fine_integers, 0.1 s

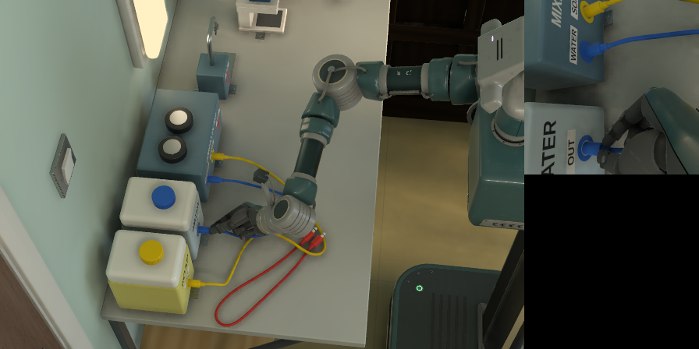R 629 84 55, 87 33 -38, 1 -77 -64, 0, tips 15 37 124, 16 56 126, 6 44 70, -10 41 63, -21 39 57. Base. Camera 332 972 1736, 11 -52 -85, -99 -13 -4
62949,8428,5511,-21616,4419,-12513,0,1515,3688,12415,1597,5600,12584,634,4387,7027,-961,4074,6264,-2100,3913,5656,0,0,0

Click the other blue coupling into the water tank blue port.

62856,8430,5490,-21613,4417,-12515,0,1515,3581,12439,1599,5591,12580,636,4333,7242,-963,4078,6348,-2100,3912,5752,-12,-3,2
